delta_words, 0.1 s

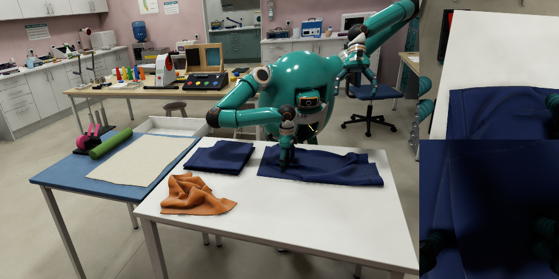R 274 653 1110, 1 100 2, 50 -2 86, 80, tips 0 -49 146, 12 48 147, -12 48 147. L 498 331 1027, -23 79 -57, -93 0 37, 105, tips 0 62 146, 12 -61 147, -12 -60 147. Base. Camera 1476, -4 41 91, 99 10 0

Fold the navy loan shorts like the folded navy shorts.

R down 3 open 1t500500500m500500500 Lt500500500i500500500m500500500 B500500500
